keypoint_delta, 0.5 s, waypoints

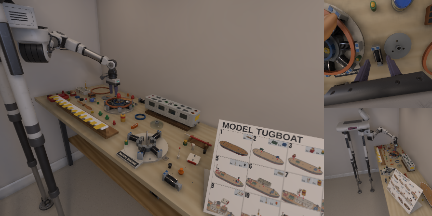R -351 439 1185, 1 100 -1, -82 1 57, 46. Base. Camera 501, 3 41 91, 100 -8 0

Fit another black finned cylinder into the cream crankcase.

R502542499498501501497499500 B500500500
